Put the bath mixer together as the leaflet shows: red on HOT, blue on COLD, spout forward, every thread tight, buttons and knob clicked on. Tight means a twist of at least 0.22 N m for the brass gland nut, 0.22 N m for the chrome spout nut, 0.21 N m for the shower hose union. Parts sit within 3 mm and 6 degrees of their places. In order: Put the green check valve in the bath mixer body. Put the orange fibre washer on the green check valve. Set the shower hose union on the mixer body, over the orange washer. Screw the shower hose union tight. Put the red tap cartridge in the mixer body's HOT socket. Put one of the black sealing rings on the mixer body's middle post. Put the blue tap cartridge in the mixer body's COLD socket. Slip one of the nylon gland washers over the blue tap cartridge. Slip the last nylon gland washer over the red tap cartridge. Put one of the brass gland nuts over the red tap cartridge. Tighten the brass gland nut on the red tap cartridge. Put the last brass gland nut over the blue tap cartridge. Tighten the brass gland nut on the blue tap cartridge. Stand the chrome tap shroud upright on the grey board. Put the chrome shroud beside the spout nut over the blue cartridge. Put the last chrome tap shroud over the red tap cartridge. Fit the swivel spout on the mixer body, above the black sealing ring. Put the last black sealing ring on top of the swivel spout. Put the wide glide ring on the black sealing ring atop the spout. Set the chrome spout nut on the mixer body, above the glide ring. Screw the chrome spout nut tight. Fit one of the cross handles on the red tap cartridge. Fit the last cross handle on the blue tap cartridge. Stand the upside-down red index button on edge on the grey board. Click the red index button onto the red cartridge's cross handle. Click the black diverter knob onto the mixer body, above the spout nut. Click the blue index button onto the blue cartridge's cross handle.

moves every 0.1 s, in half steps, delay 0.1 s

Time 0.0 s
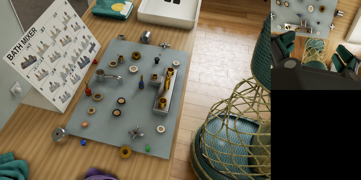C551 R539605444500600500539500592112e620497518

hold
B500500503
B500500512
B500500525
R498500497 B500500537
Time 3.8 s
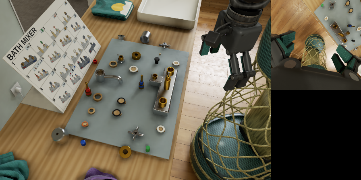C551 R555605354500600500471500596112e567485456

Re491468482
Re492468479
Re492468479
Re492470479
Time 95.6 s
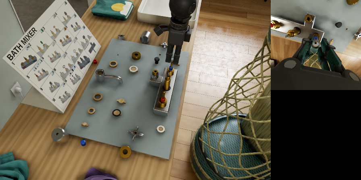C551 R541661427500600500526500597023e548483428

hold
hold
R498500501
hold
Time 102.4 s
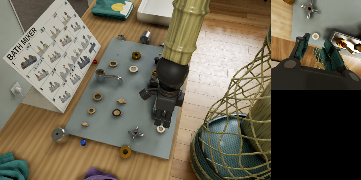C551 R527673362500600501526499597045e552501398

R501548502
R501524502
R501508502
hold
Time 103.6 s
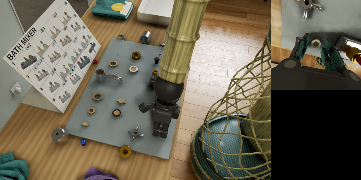C551 R527688362500600500526500597045e547516393

R500502500500500500460
R500500500500500500460
R500498500500500500474
hold
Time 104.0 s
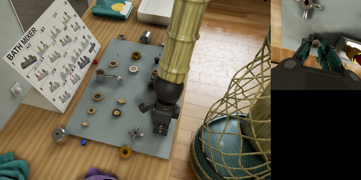C551 R527688362500600500526500597024e547516393

hold
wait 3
R503490501
R501480502
R502466506
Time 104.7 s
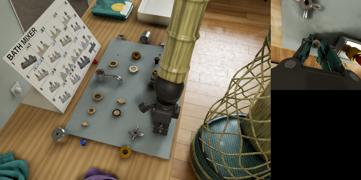C551 R527688362500600500526500597023e547515393

R502452515
R503432524
R504414533
R505406542e515418564
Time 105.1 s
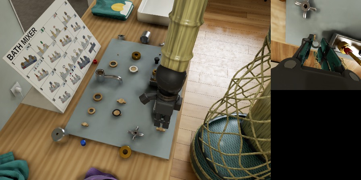C551 R527677365500600500526500597023e549506398

R506412551
R508436566
R509464575
R508500561
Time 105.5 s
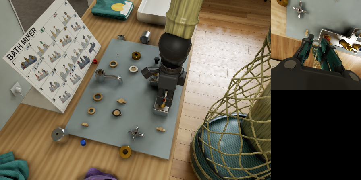C551 R529659376499600499526501597023e553489411

R506522539
R501520516
R500508504
hold
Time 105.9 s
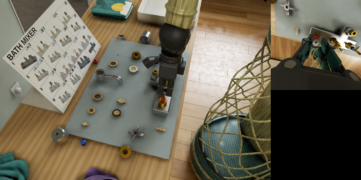C551 R530661386500600500526500597023e551488414

hold
R498518501
R497538499502500499500
R497548499
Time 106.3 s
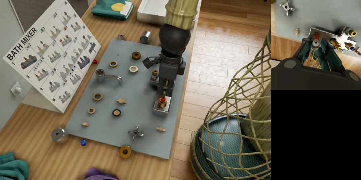C551 R530662386500600500526500597023e551490413

R500542500
R503524501
hold
hold
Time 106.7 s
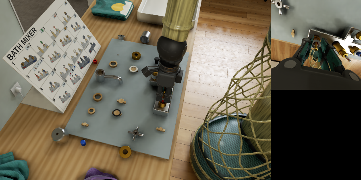C551 R530671386500600501526499597023e548497409

hold
R500504500
R500508500
R500510500
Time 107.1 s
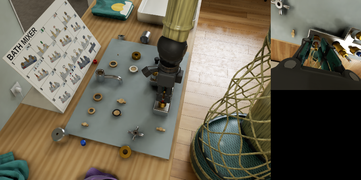C551 R530671386500600501526499597023e548497409

R500508500
R502508499
R502508499
R500510500
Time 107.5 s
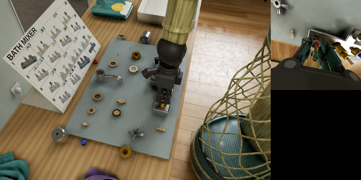C551 R530673386500600501526499597023e547499408

R500510500
R500510500
R500510500
R500508500
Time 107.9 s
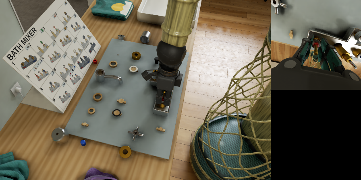C551 R530675386500600501526499597023e546501406

R500500500
hold
hold
hold
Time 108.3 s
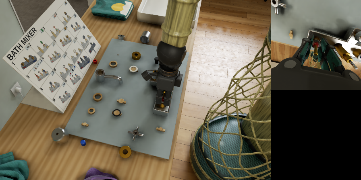C551 R530675386500600501526499597023e546501406

hold
hold
R502500499500500500513
hold
hold
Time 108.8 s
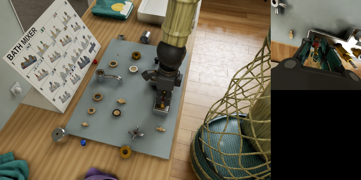C551 R530675386500600501526499597023e547501406

R500498500
hold
hold
hold
